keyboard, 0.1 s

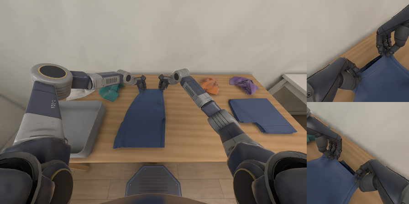R 59 547 553, -25 97 -7, -26 0 96, 0, tips 17 46 122, 22 59 126, 4 55 125, -12 50 121, -28 53 109. L -72 559 560, 25 97 -7, -25 0 -97, 0, tips 17 -47 121, 21 -61 127, 4 -56 124, -12 -52 122, -28 -54 109. Base. Head 0 52. Camera 1434, 0 79 62, 100 0 0

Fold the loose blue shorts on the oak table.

L> d1 f7 w3
